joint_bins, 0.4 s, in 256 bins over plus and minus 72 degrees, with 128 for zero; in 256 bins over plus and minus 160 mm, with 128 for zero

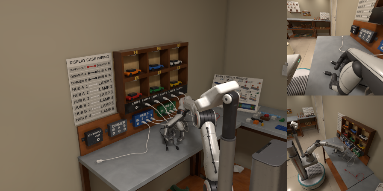R joints 37 35 68 -20 140 -140, 508 -198 28, -45 24 -86, 47 88 0, 5, tips 25 47 155, 26 86 157, 9 62 105, -14 57 94, -30 55 85. Torso joints 290. Base. Camera -479 896 835, 73 -62 -31, -66 -75 -4

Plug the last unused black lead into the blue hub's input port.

129 123 141 132 118 128 12 128 128 128 128 128 128 128 128 128 128 128 128 128 128 128 128 128 128 128
